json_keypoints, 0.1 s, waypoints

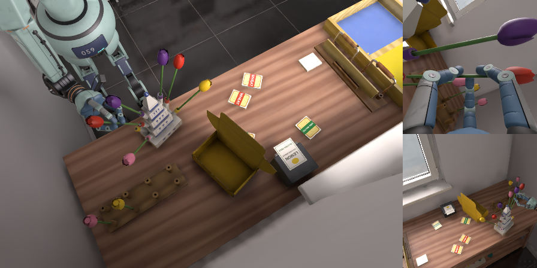R 567 -36 279, 93 36 2, 29 -80 53, 19, tips 0 -23 146, 20 10 147, -6 3 144. Base. Camera 984 46 1007, -32 16 -93, 52 86 -3
{"arm": {"points": [454.8, -78.7, 276.6, 561.1, -20.1, 269.3, 572.4, -51.0, 289.6], "thumb": [0.0, -22.6, 146.4], "index": [19.6, 10.4, 146.6], "middle": [-6.3, 3.4, 143.7]}, "base": [0.0, 0.0, 0.000]}

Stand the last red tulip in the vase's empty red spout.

{"arm": {"points": [455.2, -79.3, 276.6, 561.8, -21.6, 269.9, 572.5, -50.6, 289.0], "thumb": [0.0, -22.5, 146.3], "index": [18.9, 10.9, 146.5], "middle": [-3.2, 1.8, 142.0]}, "base": [0.7, 0.3, 0.000]}
